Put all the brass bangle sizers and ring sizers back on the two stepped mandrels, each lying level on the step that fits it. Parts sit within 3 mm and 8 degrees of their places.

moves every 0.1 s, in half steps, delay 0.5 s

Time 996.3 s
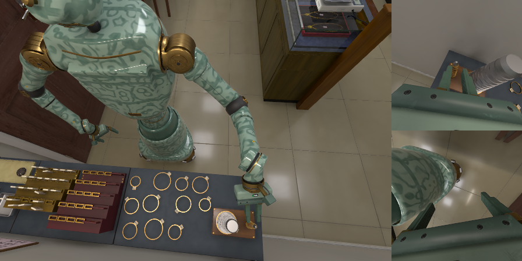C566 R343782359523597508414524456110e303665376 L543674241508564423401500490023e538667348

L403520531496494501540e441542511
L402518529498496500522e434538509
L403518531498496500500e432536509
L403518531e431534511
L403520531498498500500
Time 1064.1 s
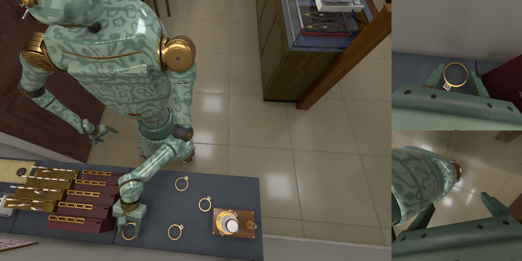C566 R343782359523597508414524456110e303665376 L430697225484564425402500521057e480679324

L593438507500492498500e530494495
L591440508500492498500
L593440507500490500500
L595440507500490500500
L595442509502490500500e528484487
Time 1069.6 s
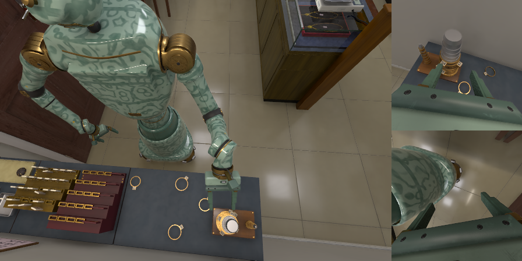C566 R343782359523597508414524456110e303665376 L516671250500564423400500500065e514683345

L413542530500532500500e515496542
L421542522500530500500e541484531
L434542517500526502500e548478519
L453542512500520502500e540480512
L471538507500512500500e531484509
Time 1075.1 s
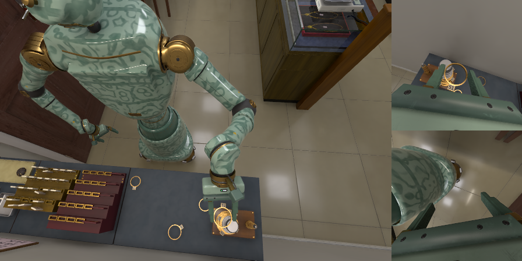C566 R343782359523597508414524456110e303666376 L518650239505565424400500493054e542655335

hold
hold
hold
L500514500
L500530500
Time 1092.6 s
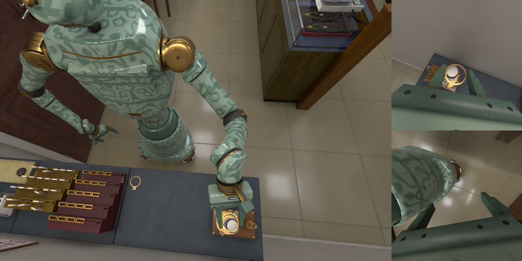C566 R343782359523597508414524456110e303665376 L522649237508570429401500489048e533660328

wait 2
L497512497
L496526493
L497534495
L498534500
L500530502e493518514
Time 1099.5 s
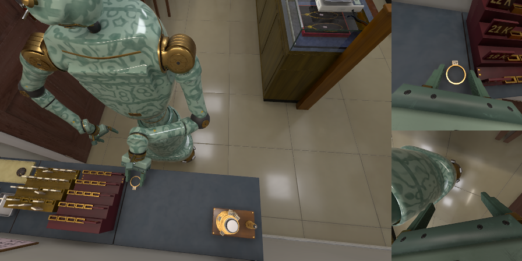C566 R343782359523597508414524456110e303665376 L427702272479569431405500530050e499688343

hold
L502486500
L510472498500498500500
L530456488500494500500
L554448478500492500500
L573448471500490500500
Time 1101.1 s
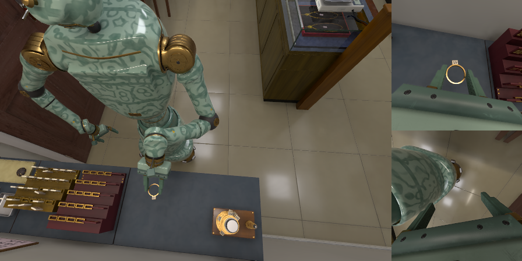C566 R343782359523597508414524456110e303666376 L457680261487569429401500517045e510683339

L588454465500488500500e535466485
L586452466500488500500e533466483
L586450466500488498500e530466480
L586448466498488499500e526464481
L584452466498488500500e525464483
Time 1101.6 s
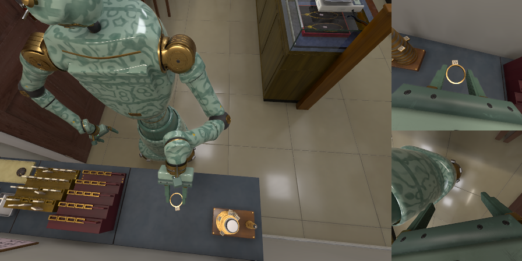C566 R343782359523597508414524456110e303665376 L478670253494570428400500508045e521675335

L581464469500490500500e519470487
L576478473500492498500e515478492
L562494476
L549504481
L531508490500498500500
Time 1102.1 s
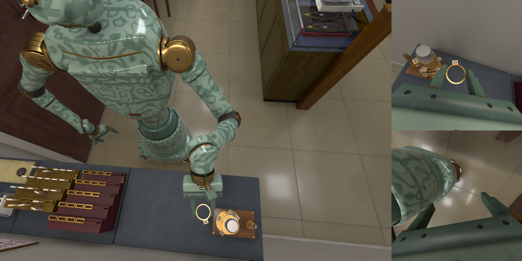C566 R343782359523597508414524456110e303665376 L504655243503570428400500496045e530665330

L517508496
hold
L502502500
hold
hold
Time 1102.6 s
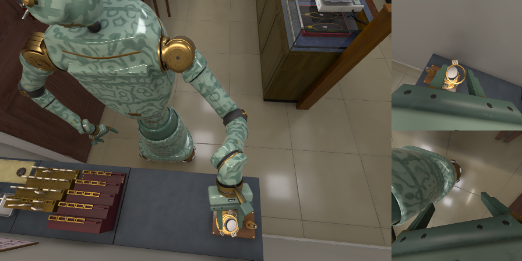C566 R343782359523597508414524456110e303665376 L522651236506570429400500491045e534660329

hold
L498508499
L497516495
L497522495
L500524498
L500522500e492516510
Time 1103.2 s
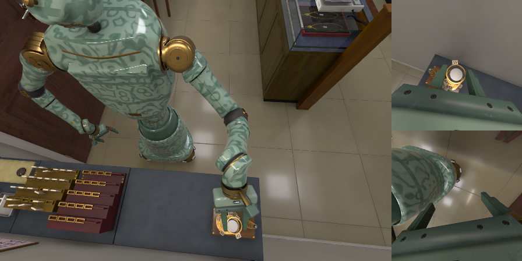C566 R343782359523597508414524456110e303665376 L525652235507570429400500490045e534660329

L500518502
L500516500
L500510500
hold
L500502500
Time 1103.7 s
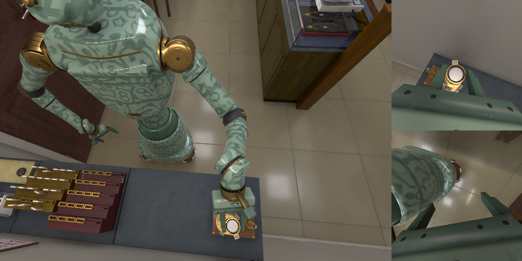C566 R343782359523597508414524456110e303665376 L524656234507570429400500490045e533662330

L500502500500500500500
hold
hold
L500502500500500500510
L500502500500500500508
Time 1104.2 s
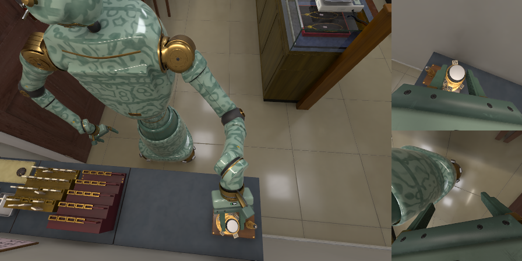C566 R343782359523597508414524456110e303665376 L524660234507569428400500490045e532664332

hold
hold
hold
hold
hold
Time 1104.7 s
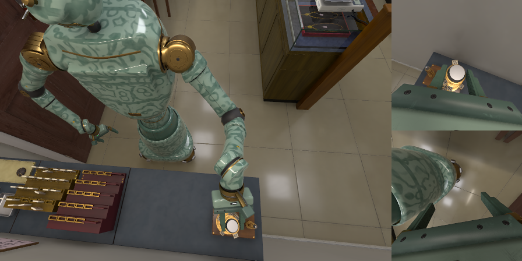C566 R343782359523597508414524456110e303665376 L524660234507569428401500490045e532664332

L499492511
L498484525
L497470546
L495460563500500500540e525492527
L494456567502500500540e527488526
L493458564502500500540
L495464553502500500521
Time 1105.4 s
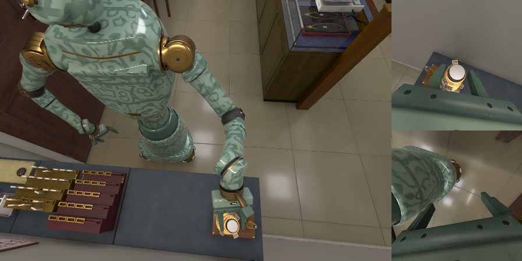C566 R343782359523597508414524456110e303665376 L524660235507569428400500490053e533664332

L496472540
L499480527
L500488516
L500494506
hold
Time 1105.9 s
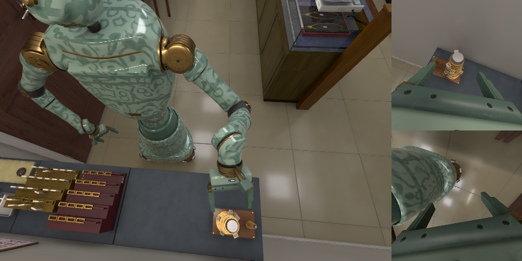C566 R343782359523597508414524456110e303665376 L523650250508569428401500490098e540661339

hold
hold
hold
hold
hold
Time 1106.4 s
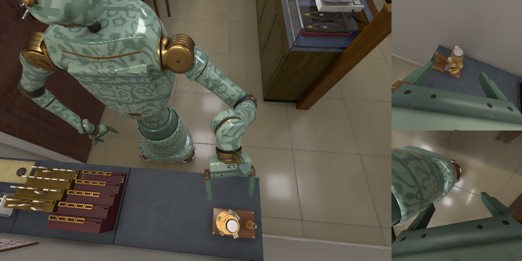C566 R343782359523597508414524456110e303665376 L522646256508569428401500490110e544657342

hold
hold
hold
hold
hold
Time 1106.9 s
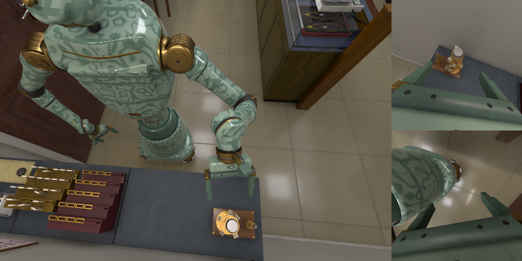C566 R343782359523597508414524456110e303665376 L522646256508570429401500490110e544657342

hold
hold
hold
hold
hold
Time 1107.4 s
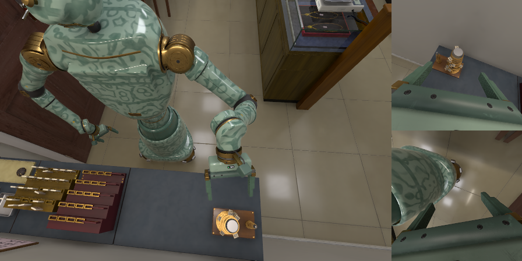C566 R343782359523597508414524456110e303665376 L522646256508570429401500490110e544657342

done
